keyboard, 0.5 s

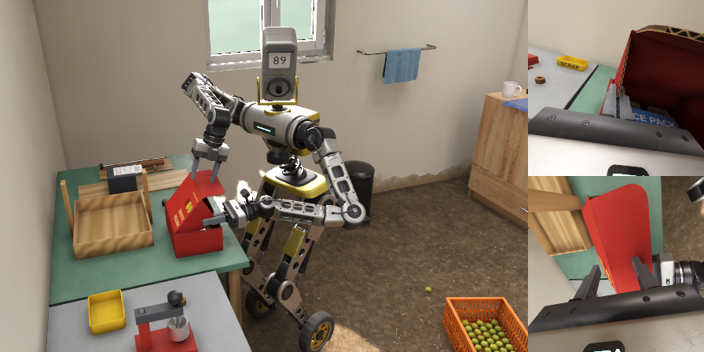R -209 685 1432, -30 95 -10, 91 32 28, 57. L -195 795 1332, -93 4 -36, -36 -3 93, 2. Base. Camera 909, 0 43 90, 100 1 0

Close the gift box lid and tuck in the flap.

R> a17 f41 s6 i1 l5
